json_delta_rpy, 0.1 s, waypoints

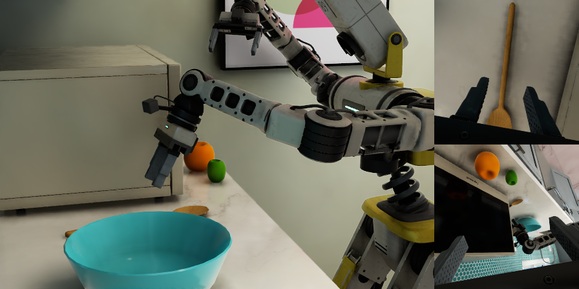R 317 -341 317, 39 63 -67, -88 48 -6, 110. L 613 126 98, 47 5 -88, 11 -99 1, 48. Camera 788 1365 465, -23 -94 -23, -97 24 -1

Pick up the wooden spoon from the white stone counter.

{"left": {"position": {"x": 22.8, "y": 2.1, "z": -21.0}, "rotation": {"roll": 0.0, "pitch": 0.0, "yaw": 0.7}}}
